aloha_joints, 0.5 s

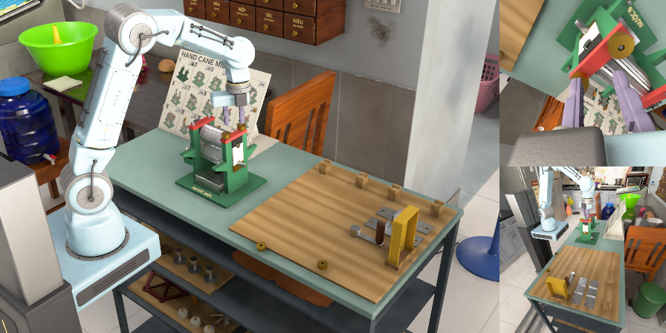R joints 25 19 13 102 -24 69 98, 508 -121 240, 0 0 -100, -79 61 0, 32. Torso joints 544. Base. Camera -562 -1096 955, 64 57 -52, 65 -76 -3
[0.443, 0.334, 0.232, 1.788, -0.423, 1.209, 1.714, 0.44, 0.544, 0.000, 0.000, 0.000]

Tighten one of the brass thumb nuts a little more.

[0.577, 0.271, 0.399, 1.930, -0.440, 1.136, 0.727, 0.44, 0.544, 0.000, 0.000, 0.000]
